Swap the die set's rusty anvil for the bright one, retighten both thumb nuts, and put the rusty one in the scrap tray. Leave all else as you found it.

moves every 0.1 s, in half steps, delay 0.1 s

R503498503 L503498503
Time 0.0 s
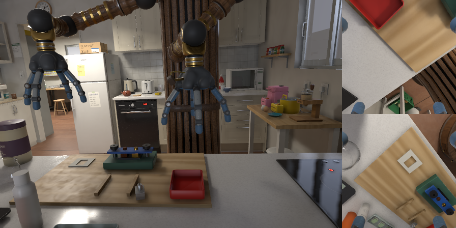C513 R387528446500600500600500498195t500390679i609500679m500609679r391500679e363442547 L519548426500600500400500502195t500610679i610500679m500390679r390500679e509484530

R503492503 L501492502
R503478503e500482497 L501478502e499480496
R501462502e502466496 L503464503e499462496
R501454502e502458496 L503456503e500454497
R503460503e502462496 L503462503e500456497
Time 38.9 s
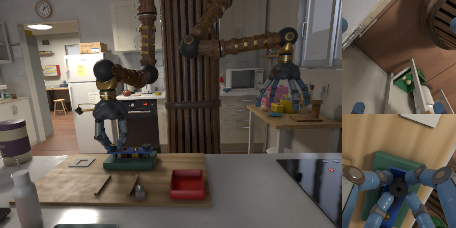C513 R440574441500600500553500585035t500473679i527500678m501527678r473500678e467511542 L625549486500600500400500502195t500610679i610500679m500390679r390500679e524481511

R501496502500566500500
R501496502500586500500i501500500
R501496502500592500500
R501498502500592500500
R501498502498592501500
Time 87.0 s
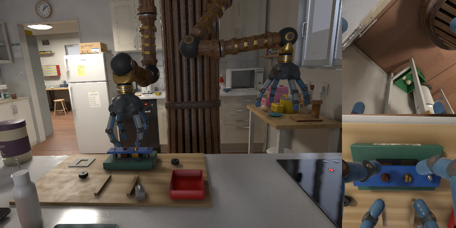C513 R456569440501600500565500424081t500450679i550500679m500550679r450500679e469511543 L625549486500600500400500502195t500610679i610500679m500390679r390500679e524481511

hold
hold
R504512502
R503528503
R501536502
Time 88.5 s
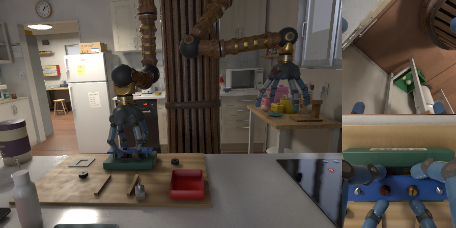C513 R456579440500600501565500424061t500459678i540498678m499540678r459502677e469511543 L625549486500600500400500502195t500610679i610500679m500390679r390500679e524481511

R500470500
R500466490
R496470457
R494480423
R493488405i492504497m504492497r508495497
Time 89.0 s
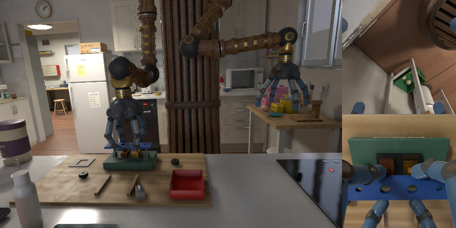C513 R456571434500600500565500424061t500459678i540498678m499540678r460502678e469511539 L625549486500600500400500502195t500610679i610500679m500390679r390500679e524481511

R492498404
R493516411
R494534423
R497556451
R500570477i492505497r509494497
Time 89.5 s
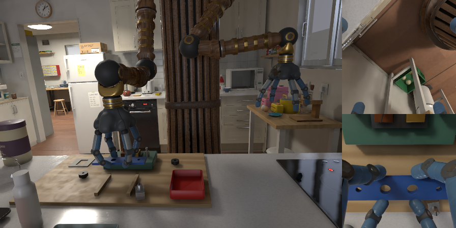C513 R453577409500600502565501424062t500459678i540498678m499540678r459501678e468505513 L625549486500600500400500502195t500610679i610500679m500390679r390500679e524481511

R501558494496500501500
R501534502t500505498i494504498m504494498r507496498
R502518506t500502499i498501499m501498499r502499499
Rt500499500i501500500m500501500r499500500
Rt500499500i501500500m500501500r499500500
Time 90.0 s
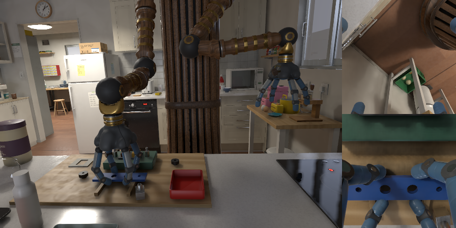C513 R453589407500600500565500424063t500458678i541498678m498541678r459502678e467503510 L625549486500600500400500502195t500610679i610500679m500390679r390500679e524481511

Rt500498500i502500500m501502500r498500500
Rt500497500i503500500m501502500r498499500
Rt500496500i504500500m501504500r497499500
hold
R501496502t500499500i502501500
R501486502t500499500i502501500m501502500r498499500
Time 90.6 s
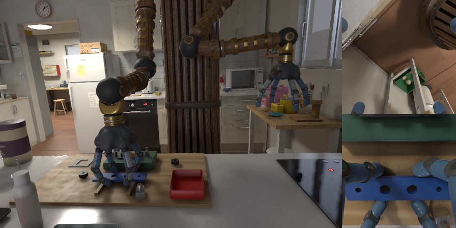C513 R453589407500600500565500424072t500453678i545498678m499545678r455501678e468503510 L625549486500600500400500502195t500610679i610500679m500390679r390500679e524481511

R500470503t500501501i499502501m501499501r501499501
R501446507t500507501i493501501m501493501r507499501
R501426514t500511501i490501501m501489501r510499501
R499426534t500513500i489500500m500488500r512500500
R498440558t500513500i488500500m500487500r513500500
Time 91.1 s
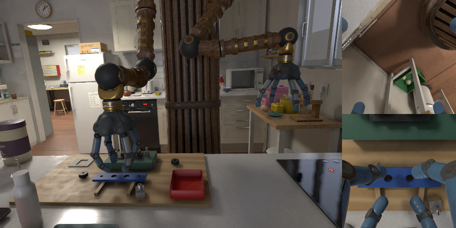C513 R453576409500600499565499424057t500462679i539500679m500539679r461500679e468504513 L625549486500600500400500502195t500610679i610500679m500390679r390500679e524481511

R494464576t500512500i488500500m500487500r513500500
R492486589t500506500i489500500m500494500r506500500
R493498593t500504499i494500499m500494499r506500499
R494500592t500504498i497500498m500495498r505500498
R496500575t500506497i494500496m500491496r509500496
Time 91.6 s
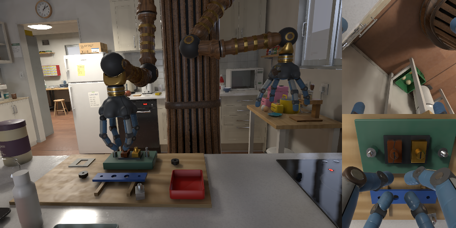C513 R451569431500600499565499424031t500475679i525500679m500525679r474500679e468510532 L625549486500600500400500502195t500610679i610500679m500390679r390500679e524481511

R497500554t500501500i498500500m500498499r502500499
R500500528t500502499i495500498m500496498r503500498
Rt500504498i493500497m500494497r506500497
R501500502t500498501i502500502m500503502r497500502
Ri505500503
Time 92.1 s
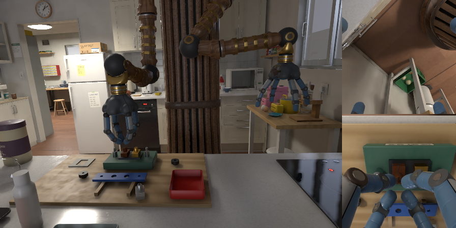C513 R451569440500600500565500424017t500481676i518500675m500517675r482500675e468511543 L625549486500600500400500502195t500610679i610500679m500390679r390500679e524481511

R501502504
R501516504
R501532502
R501534502
R501524502
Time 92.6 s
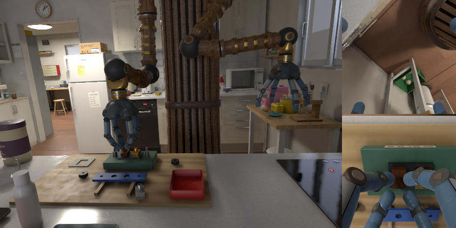C513 R450574440500600500565500424027t500476679i523500678m500523679r477500679e468511543 L625549486500600500400500502195t500610679i610500679m500390679r390500679e524481511

R503512503
hold
hold
R501498502t500502500i498500500m500498500r502500500
Rt500508500i492500500m500495500r508500500
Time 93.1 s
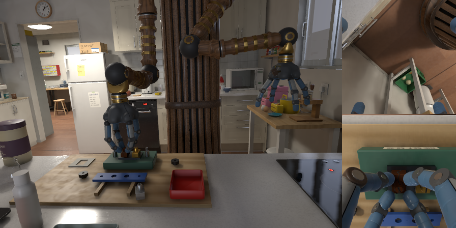C513 R451577441500600500565500424027t500476679i523500678m500523679r477500679e468511543 L625549486500600500400500502195t500610679i610500679m500390679r390500679e524481511

Ri491500500r504500500
Rt500505500i495500500m500495500r505500500
Rt500504500i496500500m500495500r505500500
Rt500501499i498500499m500499499r501500499
Rt500504498i493500497m500495497r505500497
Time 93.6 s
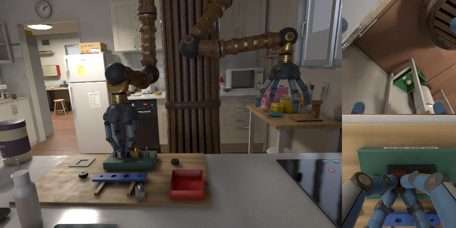C513 R451577440500600500565500424013t500484679i517500680m500517679r483500679e468511543 L625549486500600500400500502195t500610679i610500679m500390679r390500679e524481511

Rt500507495i489500493m500491494r509500494
Rt500507496
hold
hold
Ri490499495
Rr509500495
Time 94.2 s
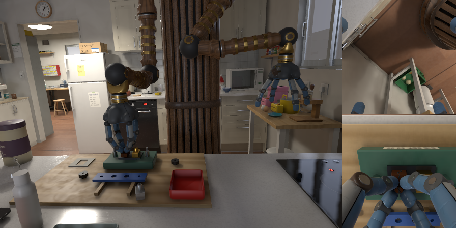C513 R451577440500600500565500424011t500485678i515500678m500516678r484500678e468511543 L625549486500600500400500502195t500610679i610500679m500390679r390500679e524481511

R501496502i489499494m500491495
Rt500507496
hold
R501496502i488499493r510500494
Rm500490495
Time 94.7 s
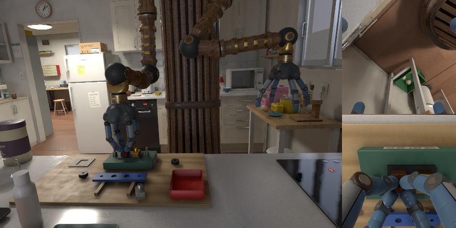C513 R451577440500600500565500424011t500485678i515500678m500516678r484500678e468511543 L625549486500600500400500502195t500610679i610500679m500390679r390500679e524481511

R501494502t500508496i487499493
R501484502
R503470500m500489494r511500494
R511446494
R524430486t500509495i486499492r512500494
R548448464
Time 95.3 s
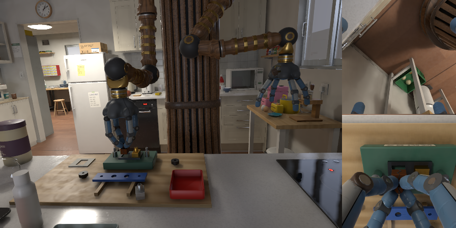C513 R451571440500600500565500424011t500485678i515500678m500516678r484500678e468511542 L625549486500600500400500502195t500610679i610500679m500390679r390500679e524481511

R570478444
R583494434
R584496432
R584496435
R582496437
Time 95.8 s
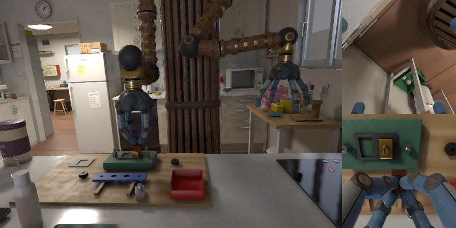C513 R469564425500600500565501424011t500485678i515500678m500516678r484500678e471509528 L625549486500600500400500502195t500610679i610500679m500390679r390500679e524481511

R582496437e529478431
R584496435
R584496435
R581496435
R581500435
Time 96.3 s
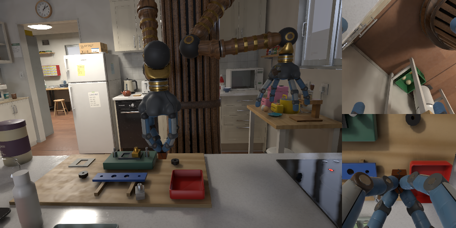C513 R492564406500600501565501424011t500485678i515500678m500516678r485500678e478503509 L625549486500600500400500502195t500610679i610500679m500390679r390500679e524481511

R575506440
R550524460
R523540484
R504530499
hold
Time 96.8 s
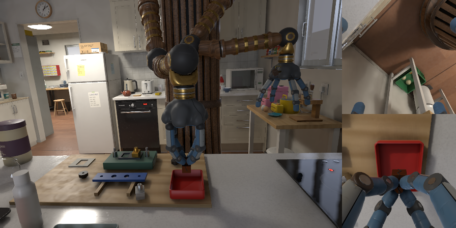C513 R509570393499600501565501424011t500485678i515500678m500516678r485500678e485494495 L625549486500600500400500502195t500610679i610500679m500390679r390500679e524481511

hold
hold
hold
hold
R500500503
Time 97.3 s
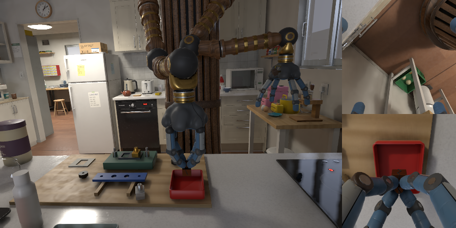C513 R508571393500600500565500424011t500485678i515500678m500516678r485500678e485495495 L625549486500600500400500502195t500610679i610500679m500390679r390500679e524481511

R498500501
hold
hold
hold
R500512503
R500528503m501489494
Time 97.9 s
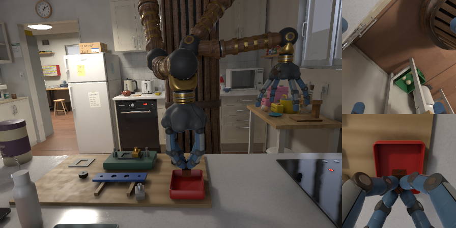C513 R508572393500600500565500424011t500485678i515500678m500516678r485500678e485494495 L625549486500600500400500502195t500610679i610500679m500390679r390500679e524481511

R500538503
R500542503
R500532503
R500520503t500507496i489499494m501492496r508500495
R501508502t500502499i496500498m500497499r503500499
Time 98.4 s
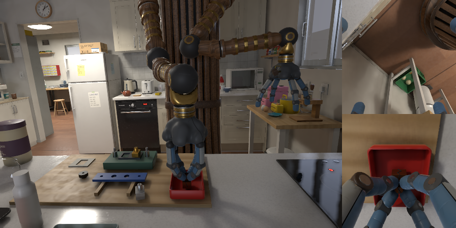C513 R508582393500600500565500424011t500485678i515500678m500516678r485500678e485494494 L625549486500600500400500502195t500610679i610500679m500390679r390500679e524481511

Rt500499500i501500500m500501500r499500500
R500498503t500499500i501500500m500501500r499500500
Rt500498500i502500500m500502500r498500500
Rt500498500i502500500m500502500r498500500
Rt500494500i506500500m500506500r494500500
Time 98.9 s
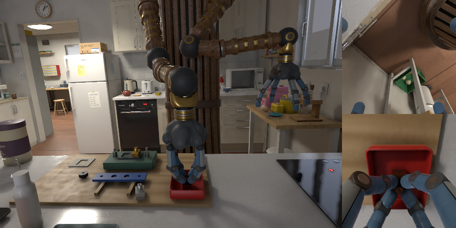C513 R508584393500600500565500424015t500483678i517500679m500518678r482500678e485494494 L625549486500600500400500502195t500610679i610500679m500390679r390500679e524481511

Rt500493500i507500500m500507500r494500500
Rm500505500
R500488503m500502501r497500501
R500474503m500501501
R493452501500496500500
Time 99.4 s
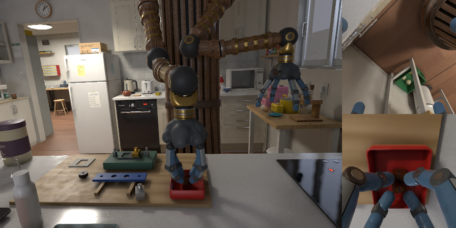C513 R508582393500600500565500424029t500476678i524500679m500524679r476500679e485494494 L625549486500600500400500502195t500610679i610500679m500390679r390500679e524481511

R482434499500490500500
R457440494500486500500
R432460488503486500500
R413480485503486500500
R409492483500484500500
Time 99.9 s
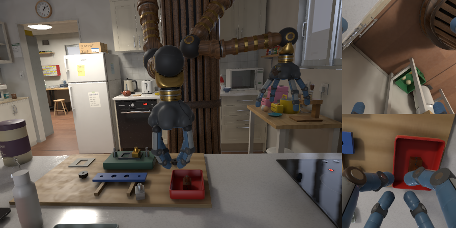C513 R497569391500600500573500431030t500476678i524500679m500525679r476500679e481495495 L625549486500600500400500502195t500610679i610500679m500390679r390500679e524481511

R409502486500484500500
R412506486500484500500
R430516489498486501500
R457524494500490503500
R480520498
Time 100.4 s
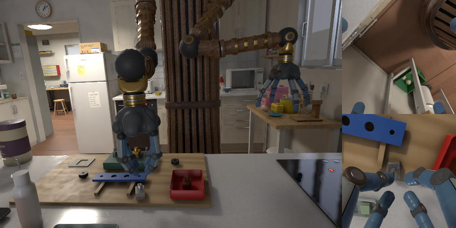C513 R475572387501600500582499442030t500476678i524500679m500525679r476500679e472493491 L625549486500600500400500502195t500610679i610500679m500390679r390500679e524481511

R496508501498498501500
hold
hold
hold
R500498503
